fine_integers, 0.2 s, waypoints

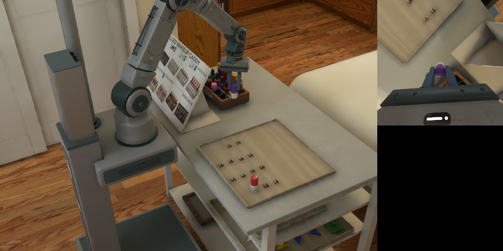R 527 70 159, -10 -13 -99, -77 64 -1, 25. Camera -311 -1345 1161, 33 74 -59, 90 -44 -5
52723,6995,15932,12761,-27042,1150,2519

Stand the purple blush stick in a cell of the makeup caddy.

52151,12832,15989,12751,-27047,1175,0
